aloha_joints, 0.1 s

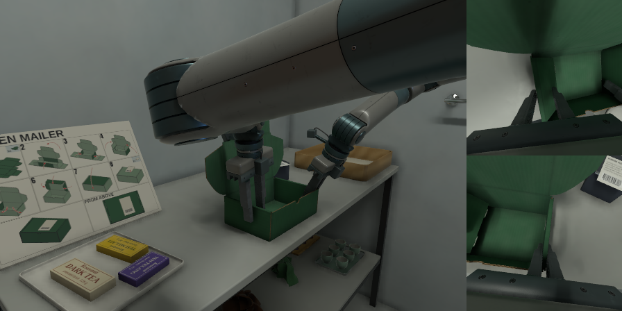R joints 79 49 -114 117 38 -61 89, 596 -264 794, 45 -1 -89, -3 -100 -1, 9. L joints 74 13 -92 82 77 -73 68, 625 -43 817, 1 -17 -99, -3 -99 17, 41. Torso joints 734. Base. Camera 160 585 1161, 63 -74 -24, -76 -65 1
[1.285, 0.226, -1.611, 1.430, 1.350, -1.266, 1.188, 0.32, 1.379, 0.853, -1.989, 2.034, 0.657, -1.073, 1.561, 0.07, 0.734, 0.000, 0.000, 0.000]

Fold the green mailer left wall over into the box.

[1.298, 0.128, -1.683, 1.342, 1.309, -1.357, 1.225, 0.31, 1.380, 0.856, -1.986, 2.032, 0.667, -1.051, 1.552, 0.00, 0.734, 0.000, 0.000, 0.000]
